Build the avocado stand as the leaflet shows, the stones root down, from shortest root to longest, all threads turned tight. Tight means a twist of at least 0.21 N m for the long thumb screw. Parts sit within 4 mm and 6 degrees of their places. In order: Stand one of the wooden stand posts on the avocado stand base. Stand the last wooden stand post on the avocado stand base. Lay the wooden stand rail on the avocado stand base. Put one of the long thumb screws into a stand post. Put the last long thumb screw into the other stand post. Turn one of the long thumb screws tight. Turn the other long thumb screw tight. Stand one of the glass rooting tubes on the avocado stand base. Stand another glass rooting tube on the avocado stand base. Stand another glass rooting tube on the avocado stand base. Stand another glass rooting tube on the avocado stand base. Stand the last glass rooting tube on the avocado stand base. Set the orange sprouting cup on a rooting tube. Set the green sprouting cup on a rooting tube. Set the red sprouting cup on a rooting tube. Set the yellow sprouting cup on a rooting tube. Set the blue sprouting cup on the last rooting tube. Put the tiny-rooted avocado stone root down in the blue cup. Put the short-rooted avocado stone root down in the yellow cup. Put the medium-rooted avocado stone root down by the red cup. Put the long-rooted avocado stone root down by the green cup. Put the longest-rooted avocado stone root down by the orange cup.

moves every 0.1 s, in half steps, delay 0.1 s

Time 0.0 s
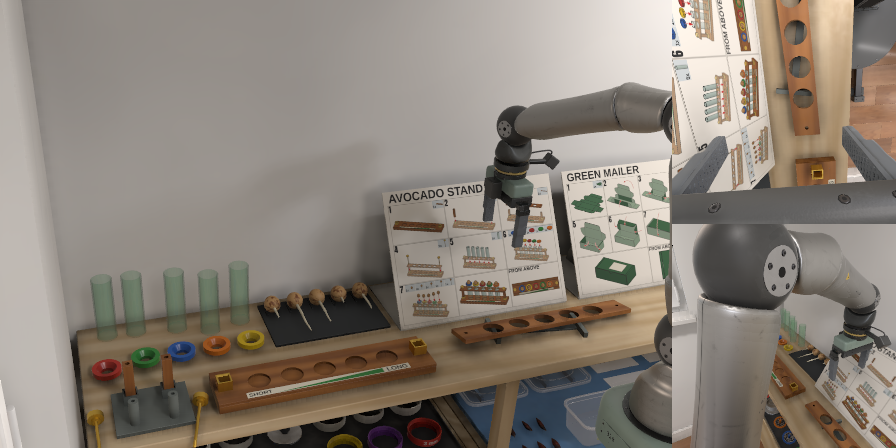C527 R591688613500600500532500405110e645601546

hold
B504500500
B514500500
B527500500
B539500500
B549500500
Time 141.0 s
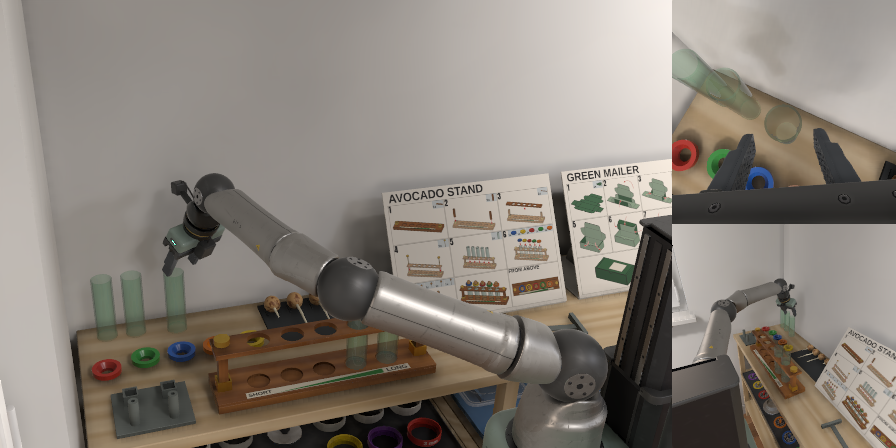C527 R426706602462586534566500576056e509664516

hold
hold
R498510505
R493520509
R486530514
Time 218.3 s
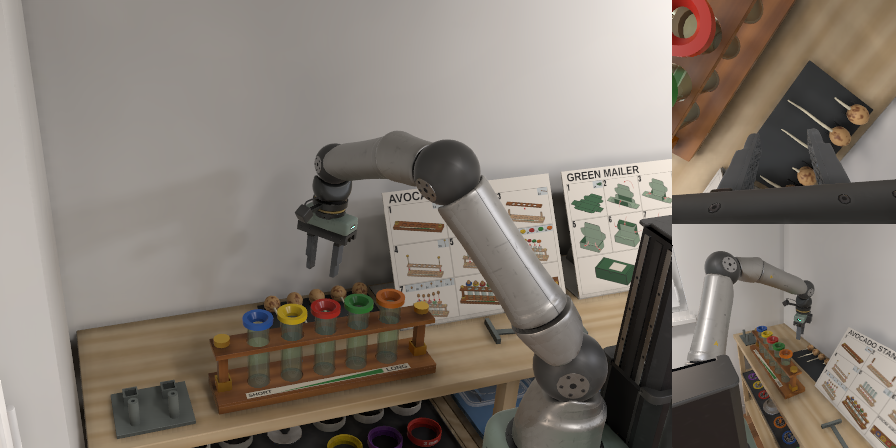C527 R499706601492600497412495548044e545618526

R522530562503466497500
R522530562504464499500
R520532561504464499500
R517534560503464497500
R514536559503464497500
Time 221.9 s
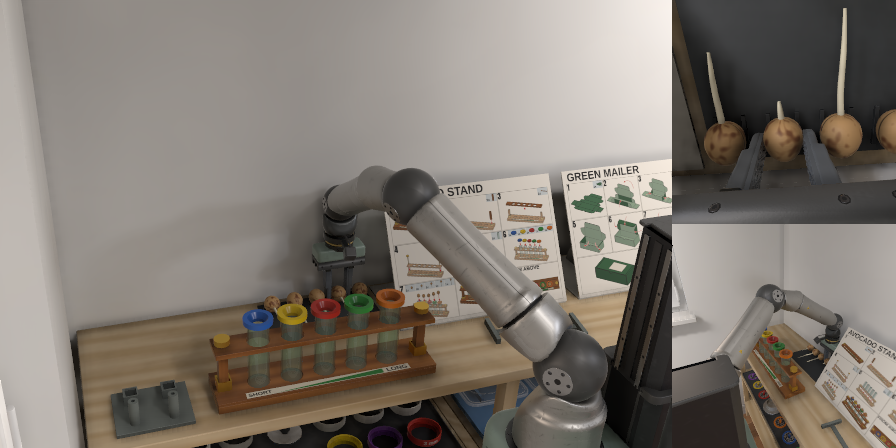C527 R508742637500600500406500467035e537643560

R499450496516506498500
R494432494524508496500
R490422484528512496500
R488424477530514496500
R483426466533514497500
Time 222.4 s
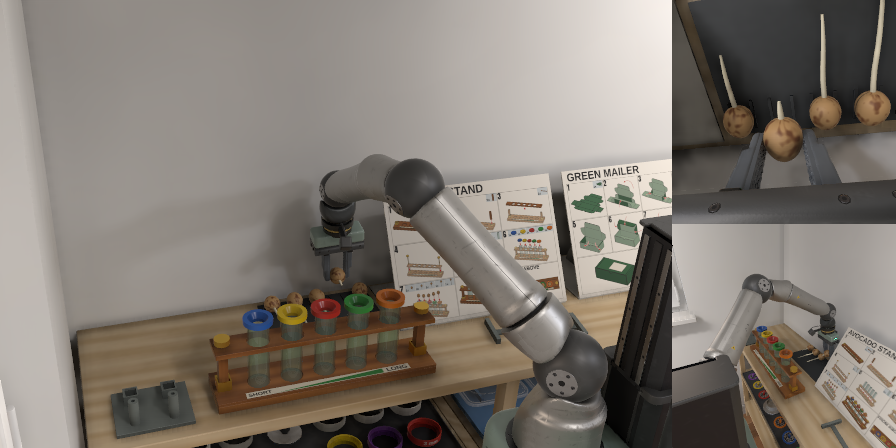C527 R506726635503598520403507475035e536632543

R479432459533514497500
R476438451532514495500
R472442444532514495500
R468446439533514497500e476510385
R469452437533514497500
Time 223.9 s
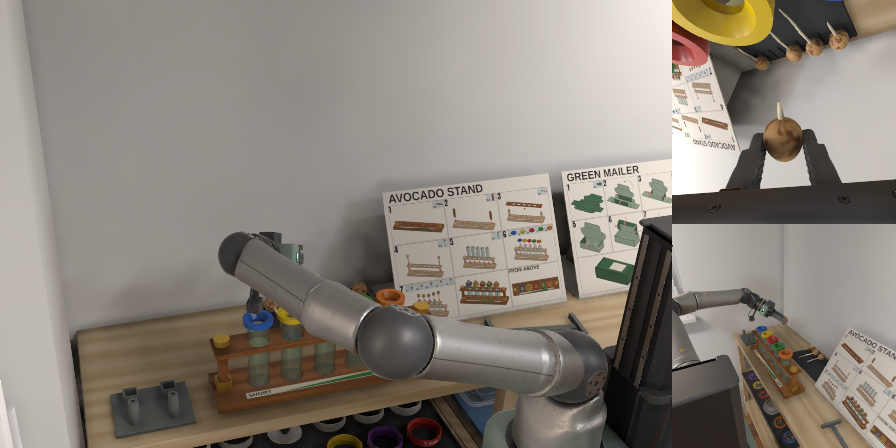C527 R481689581533543584406515529035e523662463

R469490430532514495500
R471494432533516497500
R473498437533514497500
R477502447531514497500
R483508459528512496500
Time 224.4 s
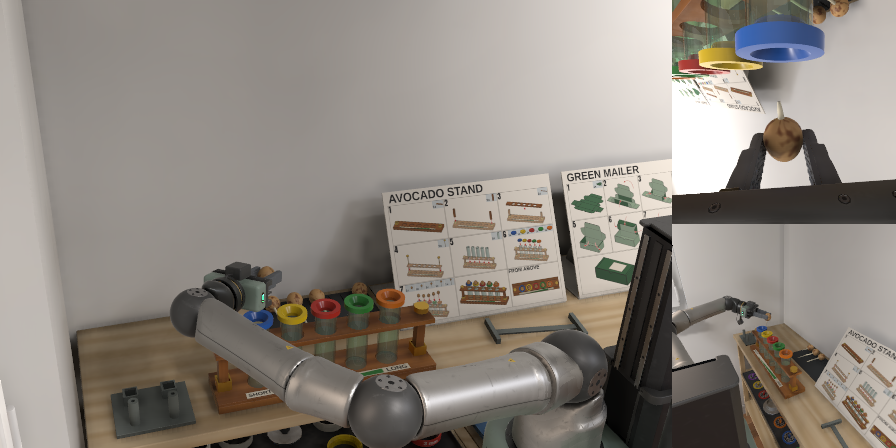C527 R473687562546514588411506545035e520683459

R491514474524510496500
R495516487515508499500
R499514496506504500500
R500508500
hold
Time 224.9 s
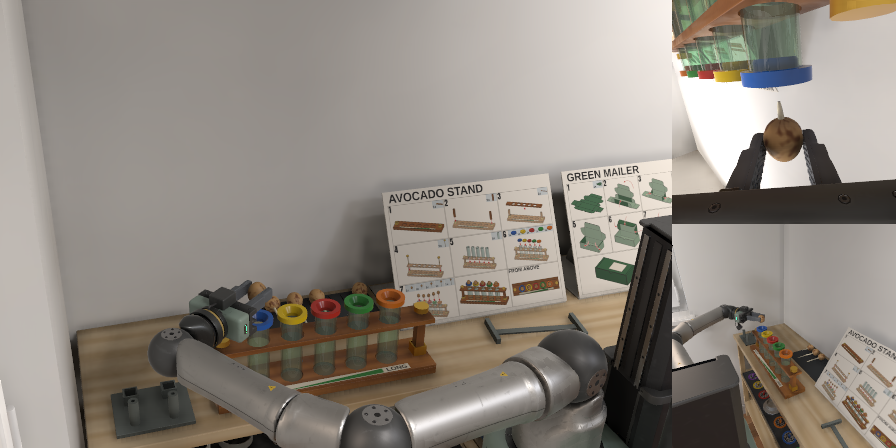C527 R471690557552500585415500552035e518692460

hold
hold
R500506500
R500512500
R500518500503500501500
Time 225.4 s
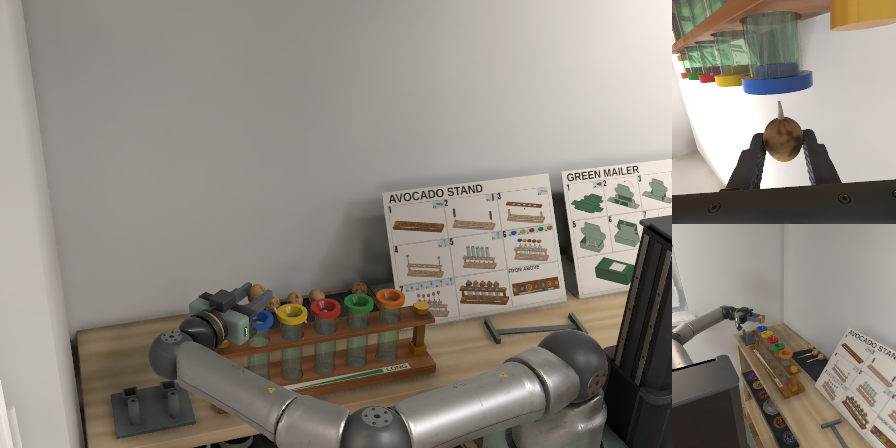C527 R471692557552500585415500552035e518692460

R503522501
R501528502
R500530500e502522499
R500528500
R500522500
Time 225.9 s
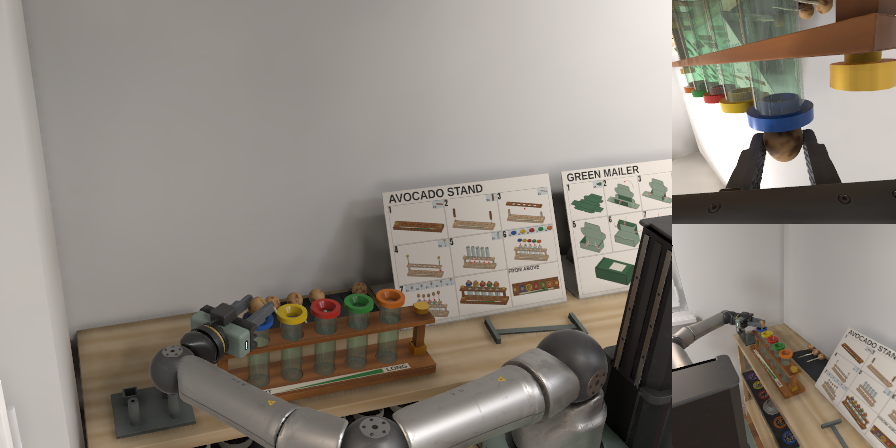C527 R471699557552499585415499552035e518697460

R500516500
R500510500
R500504500
R500502500
hold
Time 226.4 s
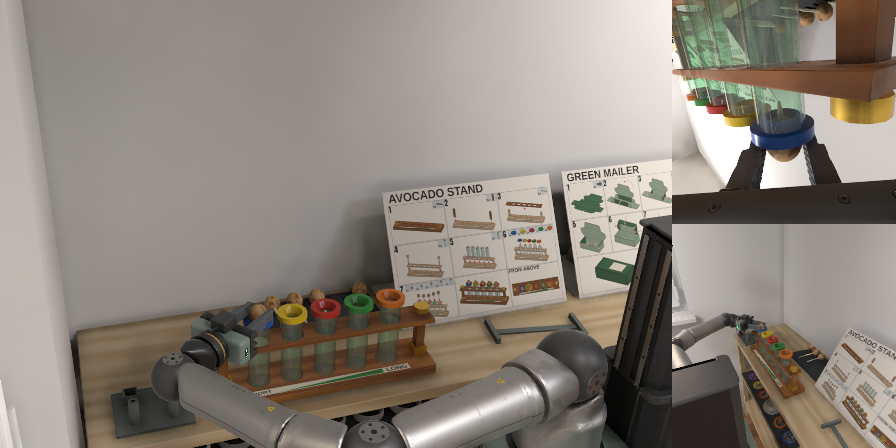C527 R471702557552499585415499552035e518699460

hold
R500500500500500500511
hold
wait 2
R500498500
R496494495
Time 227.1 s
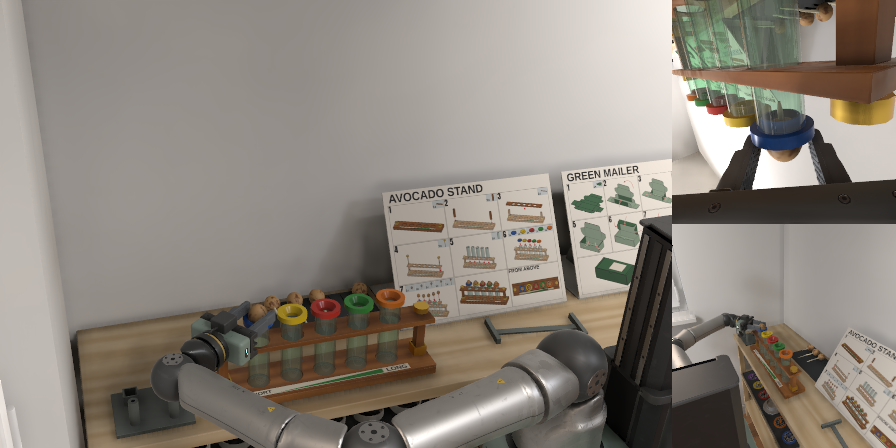C527 R471702557552499585415499552046e518699460

R493486487
R487474481496498501500
R484464478492496501500
R485462488485494501500
R489468504477490502500
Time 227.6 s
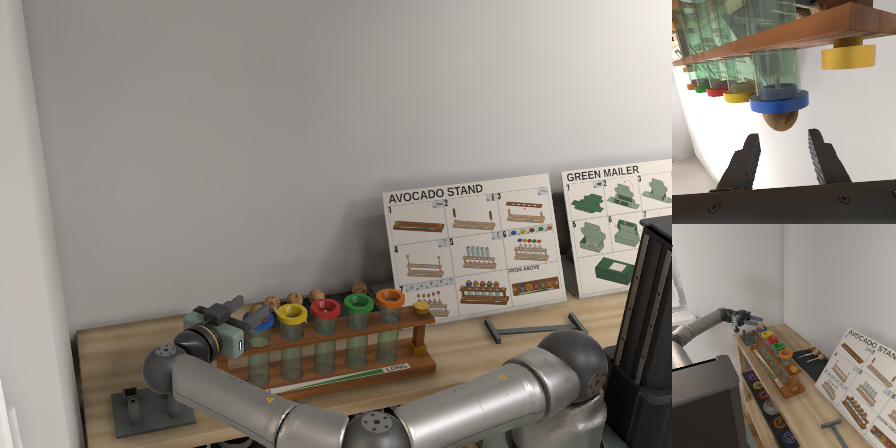C527 R467694553550505587413502549046e519692460

R494480524471488502500
R495492540467486503500
R498502554467486503500
R502510559467486503500
R502516561469484503500
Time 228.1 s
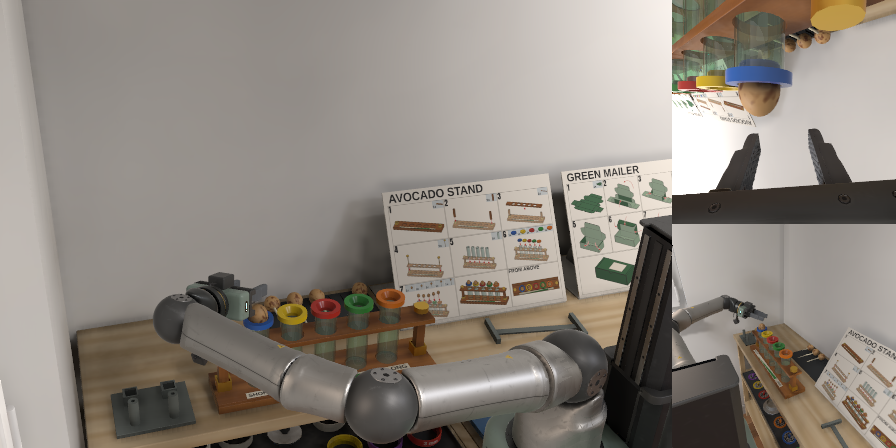C527 R466693564538533587408513536046e519673463

R503522563467484503500
R502526565467486503500
R502528565468486505497
R504530564468486505500e497448556
R505530566467486503500
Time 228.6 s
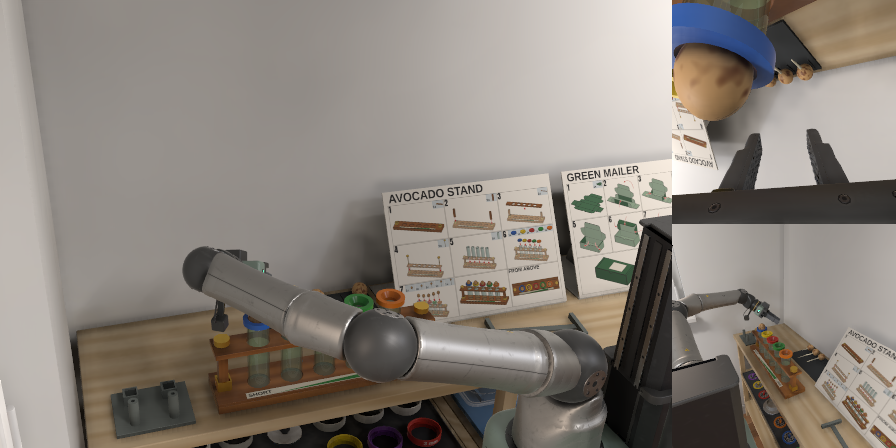C527 R467700582525559577403518518043e519657476

R505534566467486503500
R504534564467486503500
R504536564467486503500
R506536564467484503500
R504536560468484505500
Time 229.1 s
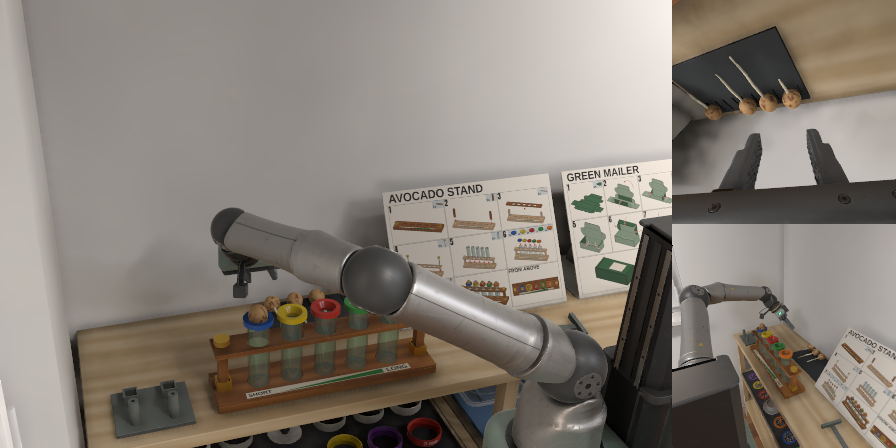C527 R469710600514581557402518498043e519645500

R504536558468486505500
R506536557469486503500
R507536555469486503500
R505536551468486505500
R505538549467486503500
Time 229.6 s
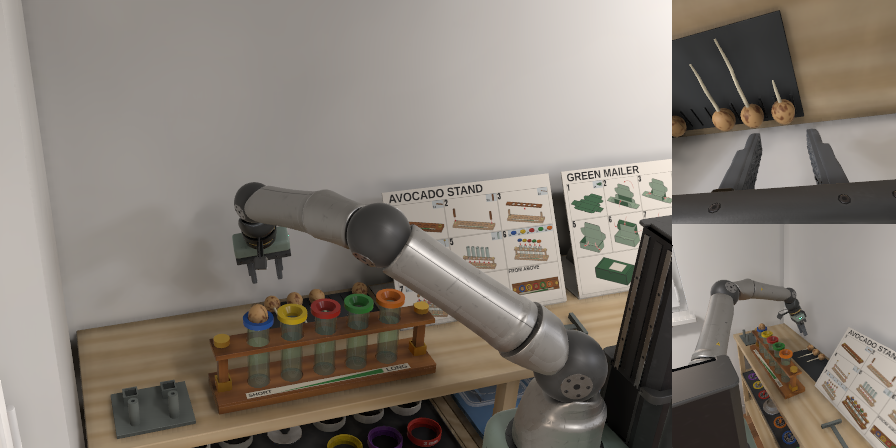C527 R470720616505595531403512481043e521644527

R505538543467486503500
R503538537467486503500
R503534527472488504500
R503534516476490504500
R502526506484492503500
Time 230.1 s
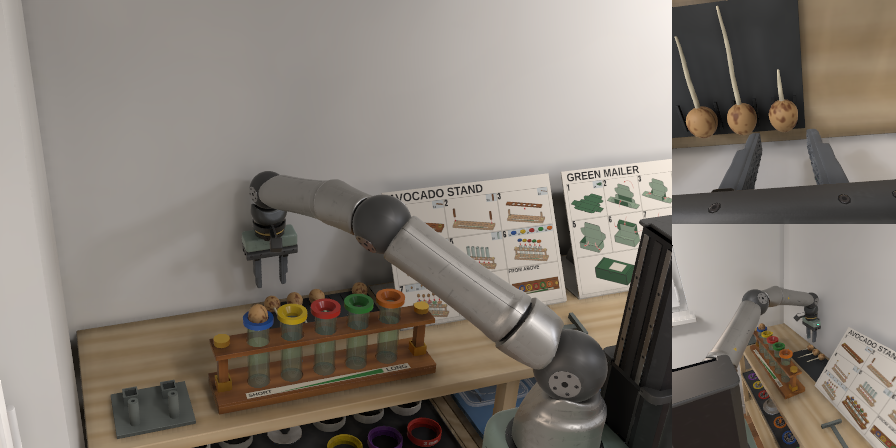C527 R471730625500600504406501467043e524653551

R501520504492496501500
hold
hold
hold
hold
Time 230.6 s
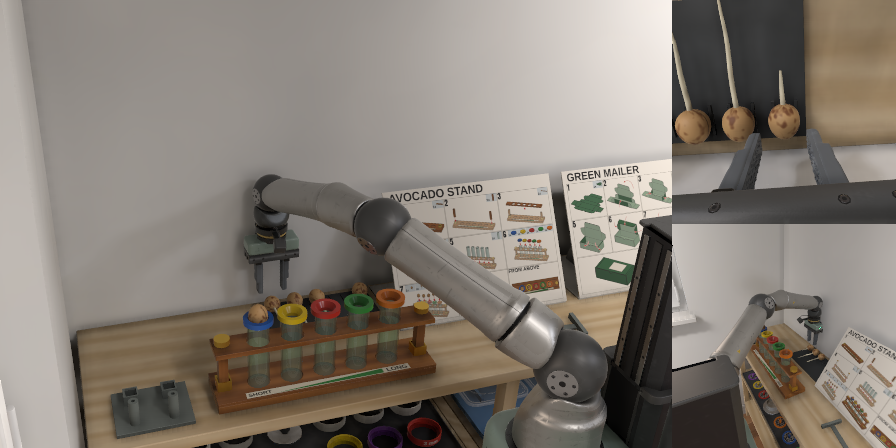C527 R471732625500600500406500465043e524655554

R497510499502502499500
R497520499
R500532500
R500536500
R500534500
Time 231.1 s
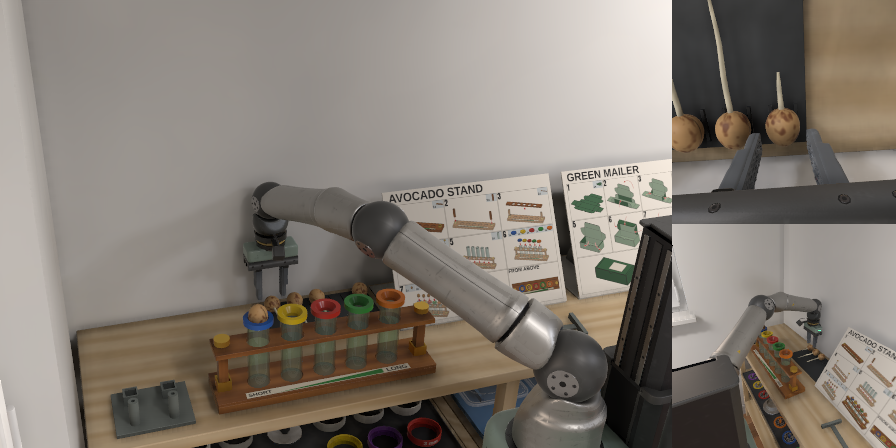C527 R471737625500600501406500466043e524657554

R500526500
R500516500
R500510500
hold
hold
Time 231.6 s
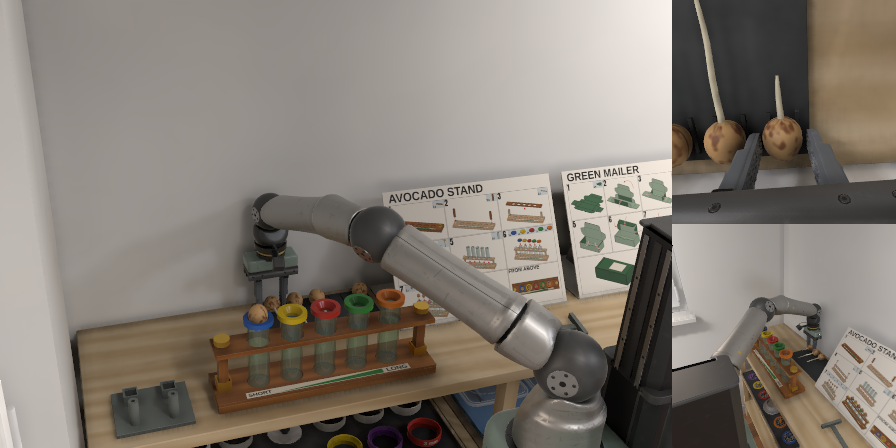C527 R471743625500600501406500466043e523660554

R500500500500502500496
hold
R499500498500500500496
hold
R500500500500500500496
